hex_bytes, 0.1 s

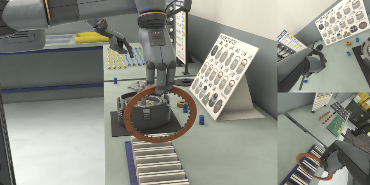R 46 226 774, -4 95 32, 13 33 -94, 0, tips 16 39 123, 24 53 124, 6 52 124, -13 42 57. L -103 289 1464, 0 100 0, -85 0 -52, 0, tips 35 -78 95, 30 -110 121, 6 -40 65, -13 -38 59. Base. Camera 493, -1 29 96, 100 4 0

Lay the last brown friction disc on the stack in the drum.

82A7118618DE7FA7E9FFF800800800800800800800800800800800800800800800800800800FFF800800800800800800800800800800800800800800800
